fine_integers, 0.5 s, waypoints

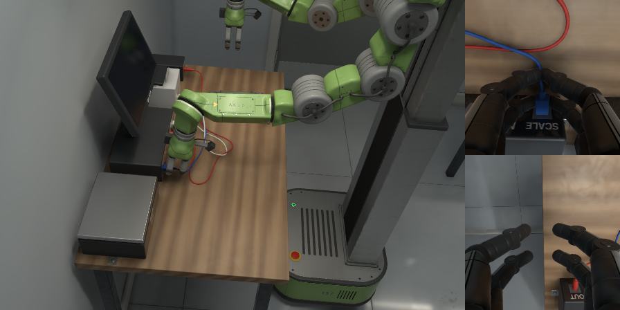R 459 -328 109, 0 0 -100, -1 100 0, 24, tips 19 -20 146, 18 20 146, -18 20 146, -18 -20 146. L 585 230 35, 18 -2 -98, 1 100 -2, 0, tips 19 4 147, 18 -7 147, -18 -13 146, -18 13 145. Base. Camera 419 1145 1086, 0 -69 -73, -100 -7 6
45859,-32822,10923,172,-31388,-25,2365,1880,-2000,14634,1842,1965,14639,-1842,1995,14616,-1842,-2010,14632,58548,22956,3495,110,29606,-296,0,1941,352,14653,1842,-699,14685,-1842,-1293,14564,-1842,1349,14541,0,0,0

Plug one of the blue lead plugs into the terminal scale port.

45865,-32830,10915,172,-31389,-22,2361,1883,-1990,14631,1842,1961,14644,-1842,1971,14611,-1842,-1950,14623,58627,22945,3534,88,29508,-322,0,1825,-2236,13022,1842,2998,12128,-1842,2142,12523,-1842,-1989,12606,8,-1,0
